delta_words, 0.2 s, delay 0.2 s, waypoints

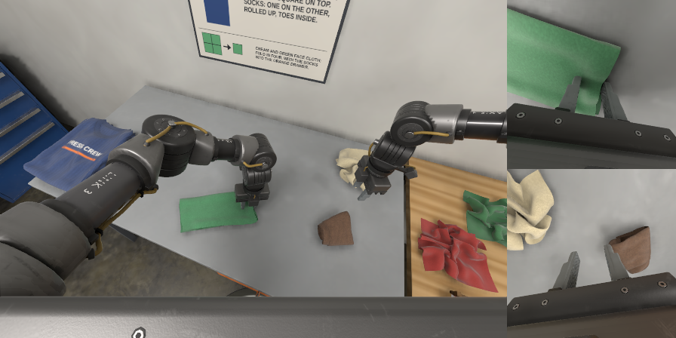R 350 613 350, 0 100 -1, -1 -1 -100, 41. L -18 723 353, -12 99 -2, 98 13 17, 34. Base. Head 0 54. Camera 1560, 0 81 58, 100 0 0

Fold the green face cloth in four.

R away 1 tipaway 0 L left 7 down 2 near 1 cw 1 close 12 B500500500 E500500
